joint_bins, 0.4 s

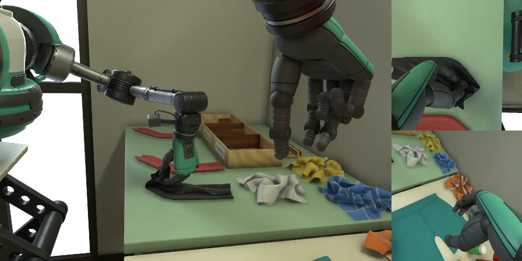R joints -4 103 23 101 112 -61 -12, 503 -380 278, -1 1 -100, 89 45 0, 49, tips 15 15 125, 23 79 126, 6 79 126, -10 40 66, -22 39 59. L joints 73 25 -77 95 68 -106 9, 408 86 42, -39 65 -66, -35 56 76, 0, tips 20 -46 123, 24 -59 126, 7 -51 123, -10 -43 57, -22 -42 52. Torso joints 220. Base. Camera 312 -685 377, 22 94 -26, 98 -21 4

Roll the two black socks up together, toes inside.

128 128 128 128 128 128 128 131 128 128 128 128 128 128 128 128 128 128 128 128 128 128 128 124 133 133 136 124 143 128 42 125 152 135 130 116 131 129 115 132 128 131 134 128 128 132 128 128 128 128
